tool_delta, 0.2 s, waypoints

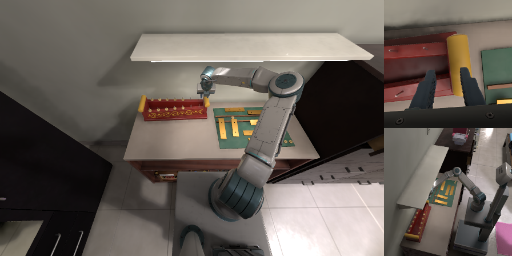R 86 604 682, 0 94 35, 100 0 2, 32. Base. Camera 775, 0 82 57, 100 0 0

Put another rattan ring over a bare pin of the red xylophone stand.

R484555496499489502500 B500500500
